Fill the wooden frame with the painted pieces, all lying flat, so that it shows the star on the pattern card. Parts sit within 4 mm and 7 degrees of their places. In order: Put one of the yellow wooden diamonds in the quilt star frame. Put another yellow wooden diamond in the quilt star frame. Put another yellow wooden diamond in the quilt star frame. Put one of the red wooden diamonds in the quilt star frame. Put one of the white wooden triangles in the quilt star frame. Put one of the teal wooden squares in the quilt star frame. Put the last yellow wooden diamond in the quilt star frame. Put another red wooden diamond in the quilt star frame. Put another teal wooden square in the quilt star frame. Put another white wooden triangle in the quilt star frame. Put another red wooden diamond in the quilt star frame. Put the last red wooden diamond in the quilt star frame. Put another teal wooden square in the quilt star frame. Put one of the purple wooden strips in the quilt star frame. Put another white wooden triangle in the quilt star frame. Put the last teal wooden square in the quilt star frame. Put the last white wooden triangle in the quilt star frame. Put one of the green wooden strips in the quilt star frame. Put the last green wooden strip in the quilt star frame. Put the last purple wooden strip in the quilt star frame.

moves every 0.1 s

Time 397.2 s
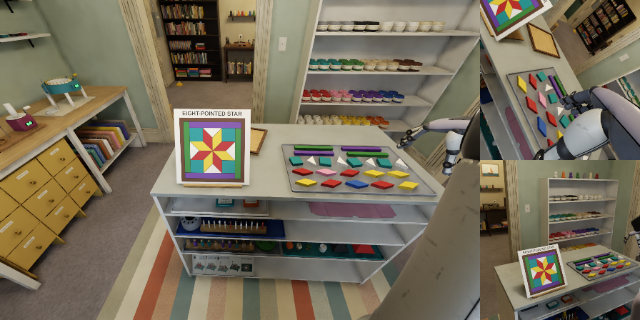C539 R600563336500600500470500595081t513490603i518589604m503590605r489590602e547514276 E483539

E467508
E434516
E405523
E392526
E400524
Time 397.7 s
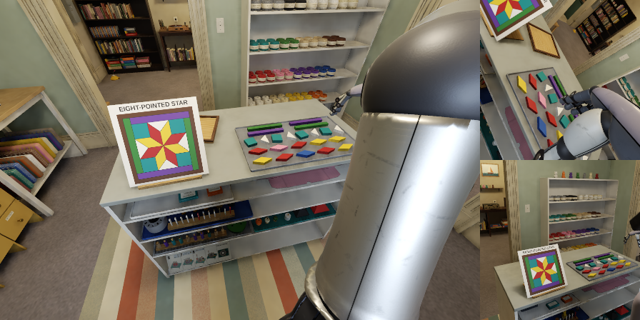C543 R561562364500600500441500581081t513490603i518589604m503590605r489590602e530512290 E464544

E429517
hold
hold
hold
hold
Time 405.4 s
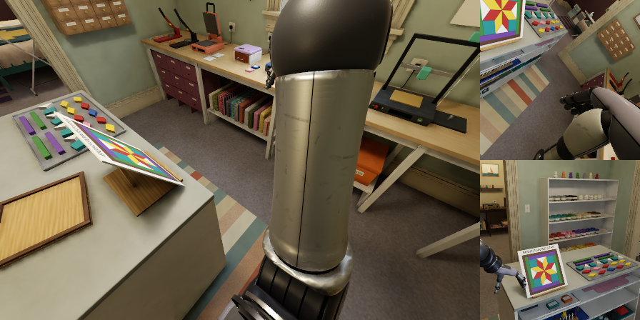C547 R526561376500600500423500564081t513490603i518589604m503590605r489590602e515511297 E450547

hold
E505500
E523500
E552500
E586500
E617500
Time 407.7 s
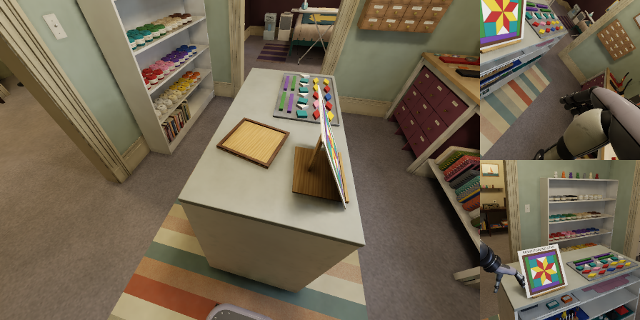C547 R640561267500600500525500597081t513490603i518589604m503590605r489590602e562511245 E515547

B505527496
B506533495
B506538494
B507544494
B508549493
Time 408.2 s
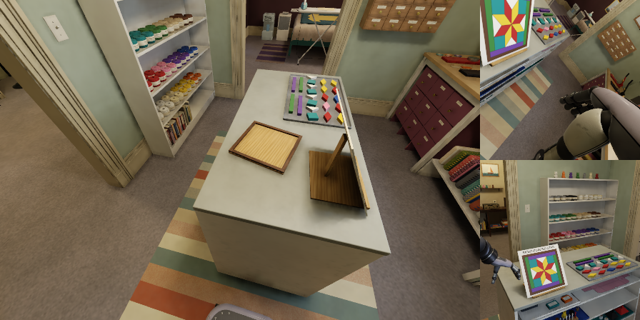C547 R640561267500600500525500597081t513490603i518589604m503590605r489590602e565511244 E515547

B510554492
B510558491
B511563491
B511566491
B512569490
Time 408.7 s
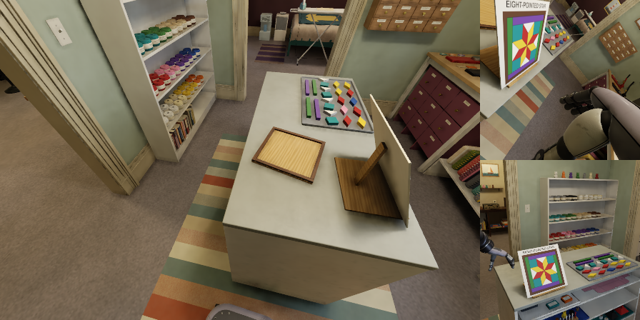C547 R640561267500600500525500597081t513490603i518589604m503590605r489590602e566511243 E515547

B513571490
B513573489
B513574489
B513575489
B514575489
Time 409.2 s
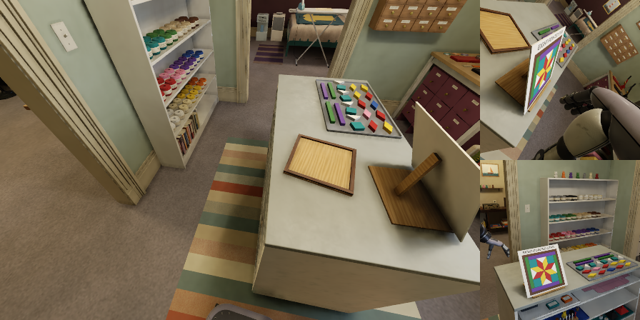C547 R640561267500600500525500597081t513490603i518589604m503590605r489590602e567511243 E515547

B514575489
B513574489
B512572490
B512570490
B512567490
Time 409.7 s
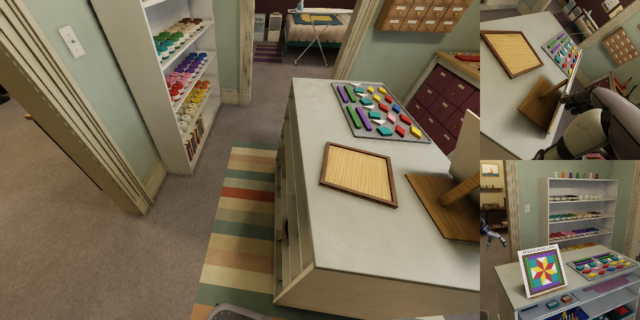C547 R640561267500600500525500597081t513490603i518589604m503590605r489590602e567511243 E515547

B511564490
B510560491
B510557492
B509552493
B508547493
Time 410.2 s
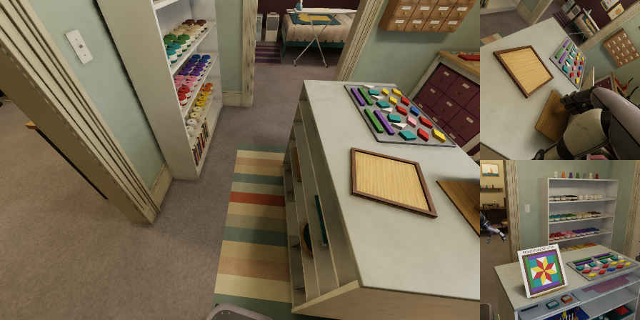C547 R641561267500600500525500597081t513490603i518589604m503590605r489590602e564511244 E515547

B507541494
B506535495
B505529496
B504523497
B503517497
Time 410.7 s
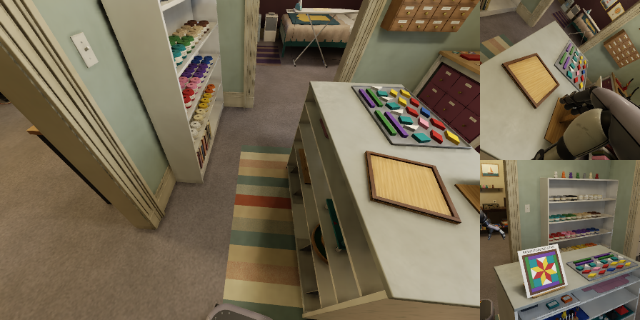C547 R641560267500600500525500597081t513490603i518589604m503590605r489590602e565511244 E515547

B502510498
hold
B504500501
B509499501
B516499502
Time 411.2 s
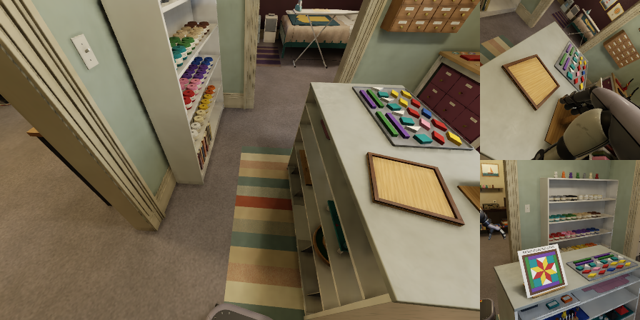C547 R640561267500600500525500597081t513490603i518589604m503590605r489590602e563511244 E515547

B523498503
B529497504
B535497505
B541496505
B546496506
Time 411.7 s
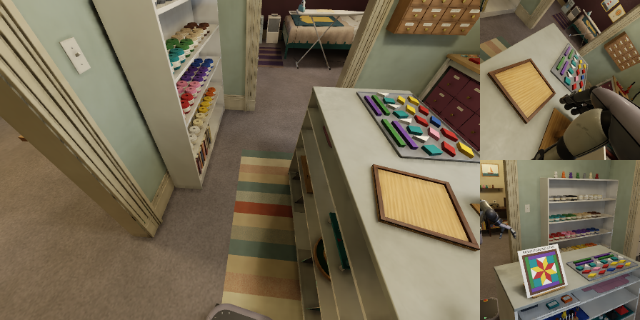C547 R640560267500600500525500597081t513490603i518589604m503590605r489590602e563511242 E515547

B551495506
B556495507
B560495508
B564495509
B567494509
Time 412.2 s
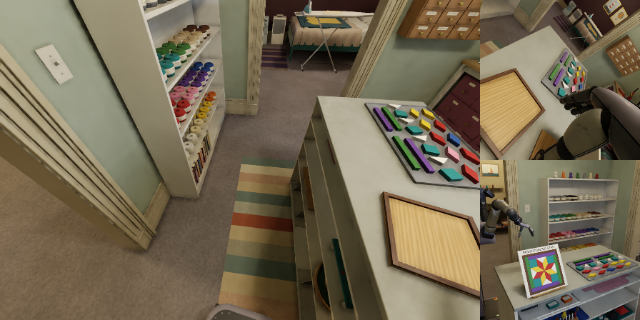C547 R640561267500600500525500597081t513490603i518589604m503590605r489590602e564511245 E515547

B570493509
B573494509
B575494509
B576494510
B576493510
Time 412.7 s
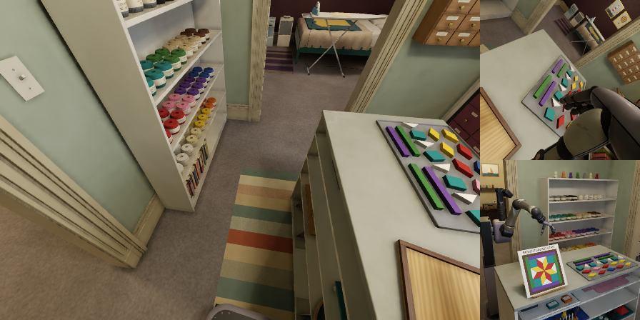C547 R640561267500600500525500597081t513490603i518589604m503590605r489590602e562511240 E515547

B576493510
B575493510
B574494510
B573494509
B571494509
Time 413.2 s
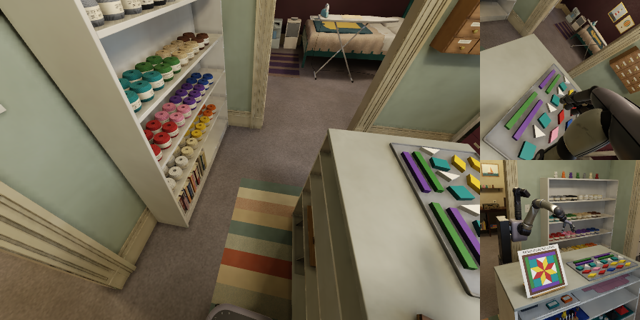C547 R640561267500600500525500597081t513490603i518589604m503590605r489590602e562511240 E515547

B568494509
B565494509
B561494508
B557495507
B552496506
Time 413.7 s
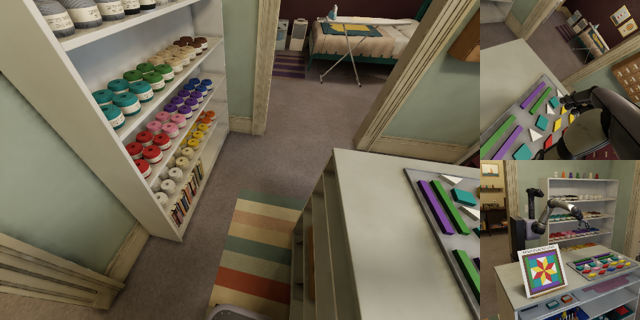C547 R640561267500600500525500597081t513490603i518589604m503590605r489590602e562511241 E515547

B547496506
B542496506
B536496505
B530497504
B524498503
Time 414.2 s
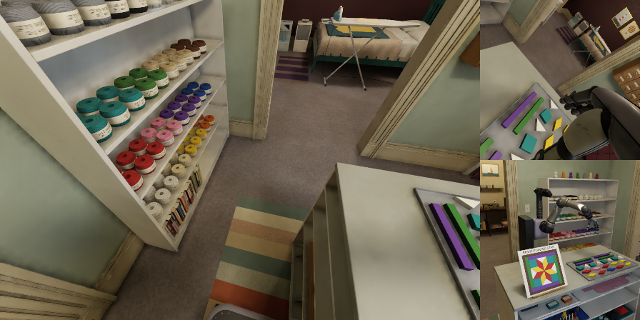C547 R640561267500600500525500597081t513490603i518589604m503590605r489590602e563511242 E515547

B517499502
B511499501
hold
hold
hold
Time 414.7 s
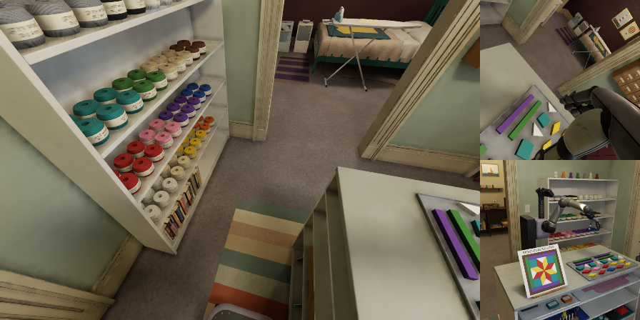C547 R640561267500600500525500597081t513490603i518589604m503590605r489590602e563511244 E515547

hold
hold
hold
E493500
E472500
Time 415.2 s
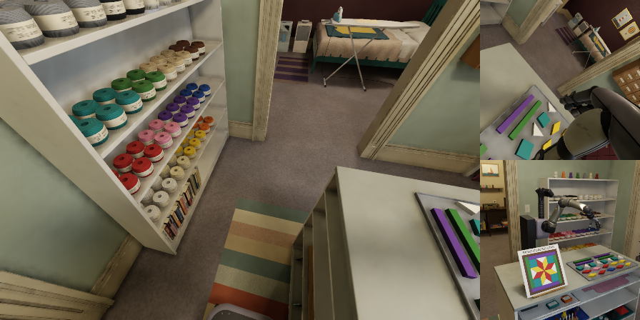C547 R640561269500600500524500597081t513490603i518589604m503590605r489590602e563511245 E514547

E441500
E407500
E378500
E359500
E351500
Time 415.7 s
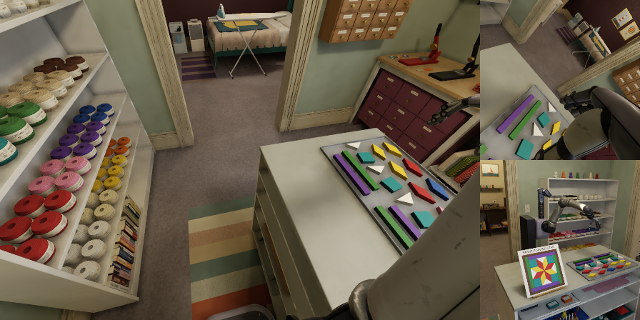C547 R609561328500600500478500598081t513490603i518589604m503590605r489590602e551511273 E488547

E357500
E375500
E404500
E440500
hold
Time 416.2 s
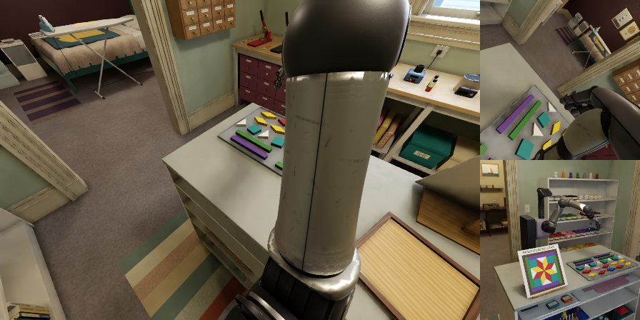C547 R532561375500600500425500567081t513490603i518589604m503590605r489590602e517511296 E452547

hold
hold
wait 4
Rr500499500
Ri501500500m501500500r500485501
Ri502500500r501459492
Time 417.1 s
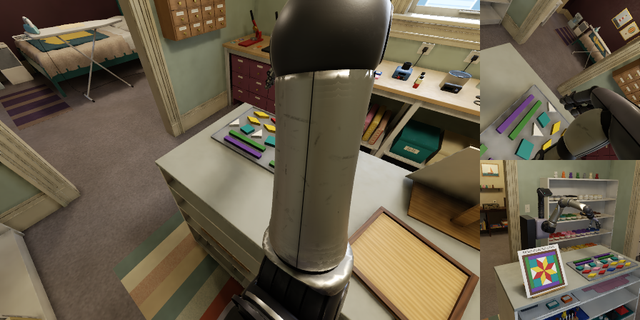C547 R526561376500600500423500564081t513490603i518589604m503590605r489589602e515511297 E450547

Rm502500500r502447467
Rr502462457
Rr502484465
hold
Rr500499494
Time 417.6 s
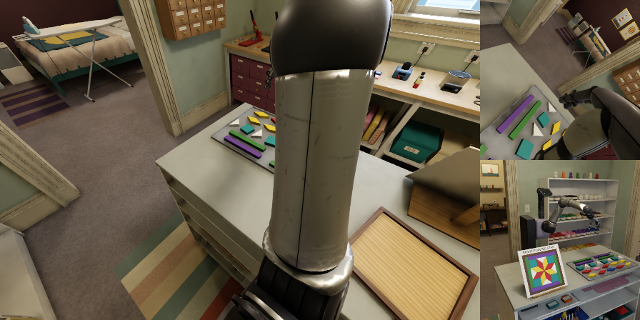C547 R526561376500600500423500564081t513490603i520589604m505590605r492534560e515511297 E450547

Rr500500496
R498500499500500501500
R493503500499499503500
R486508502498497506500
R477513503497495510500e502506512
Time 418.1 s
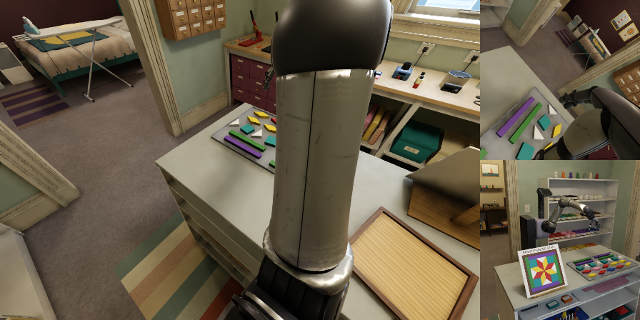C547 R524562377497600499422498563081t513489603i520589604m505590605r492534556e515511298 E450547

R468517504496493515500e502508516
R460521504495492520500e503511519
R454523504494491525500e505514523
R449523503493491529500e507517525
R447521502493491534500e508520528
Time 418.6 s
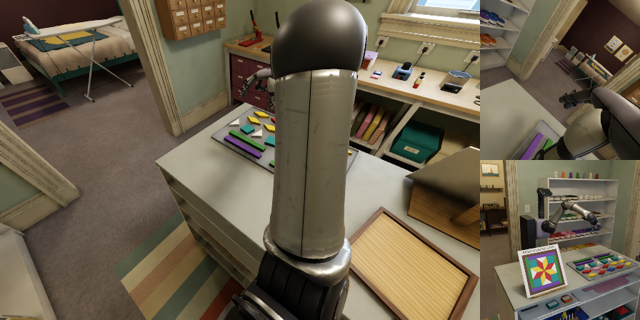C547 R507570378468594489418479554081t513489603i520589604m505590605r492534556e516516306 E450547

R446518502492492539500e510524530
R448514502493494543500e511527531
R454509504493497548500e513531532
R463503506494502551500e515534531
R476499510495507555500e517538530
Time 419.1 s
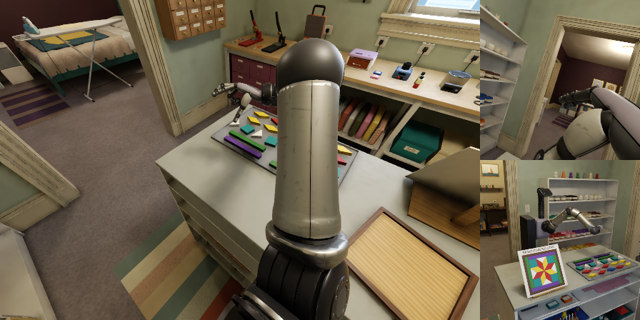C547 R485575379424561476437442552081t513489603i520589604m505590605r492534556e521528319 E450547

R491497514496513557500e519541528
R508499519498521558500e522545526
R522507522500531556500e524548523
R532518524502543549500
R535529523500554537500
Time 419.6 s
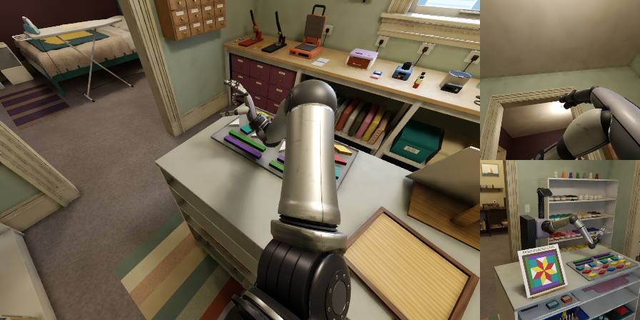C547 R486574389403475508525422558081t513489603i520589604m505590605r492534556e530547330 E450547

R536536520494562526500e528545508
R539542517486565516500e530542503
R545545513477565509500e532541499
R553549509468564504500e535539494
R562554503459561502500e539538489
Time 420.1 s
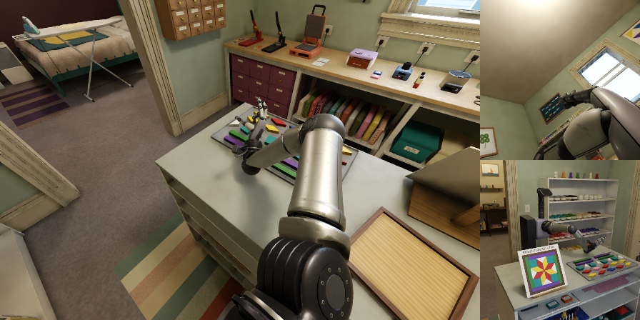C547 R506592399460468586581444516081t513489603i520589604m505590605r492534556e543565331 E450547

R568557498451555501500e543536482
R569553493447547501500
R561543490447538501500e537526477
R550532487449529502500e532521478
R541522486451521504500e526513480
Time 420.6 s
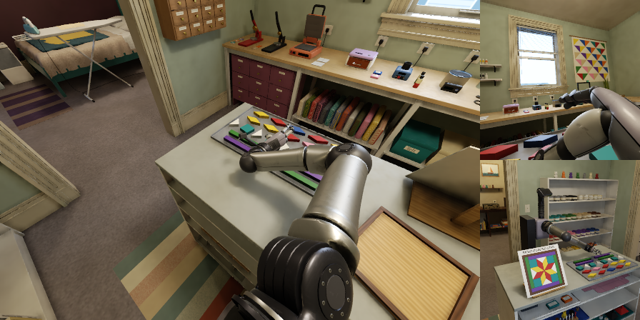C547 R536616397526539588586448498081t513489603i520589604m505590605r492534556e559579323 E450547

R535515484454514506500e523505482
R531508482457509508500e522501481
R527502481460504510500e520501481
R523496481464500511500e520500480
R519492481468496511500e518498481
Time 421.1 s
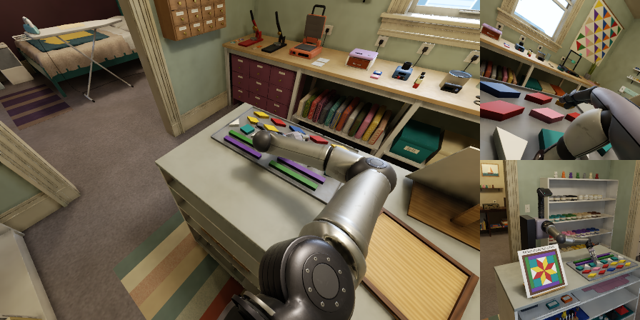C547 R550622389528586542591463516081t513489603i520589604m505590605r492534556e569580314 E450547

R516488482473493511500e516496482
R513485483477492511500e514497483
R511483484481491511500e513497483
R509483486484490510500e511497485
R508483487487490508500e510496486
